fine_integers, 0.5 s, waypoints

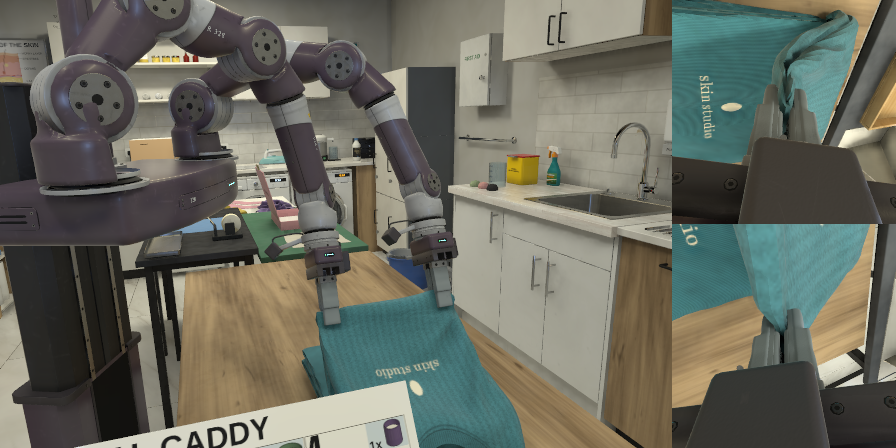R 337 7 998, 14 -35 -92, 37 -85 38, 7. L 538 87 1000, 16 -36 -92, 35 -85 39, 9. Base. Camera 449 -760 1346, -12 97 -22, 99 12 -4
33653,713,99765,26966,5649,952,739,53817,8662,100013,26890,5430,1276,882,0,0,0

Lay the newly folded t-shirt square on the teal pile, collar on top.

29000,11430,90649,27339,5736,895,527,49274,19684,90882,27261,5511,1150,483,5,-13,-1
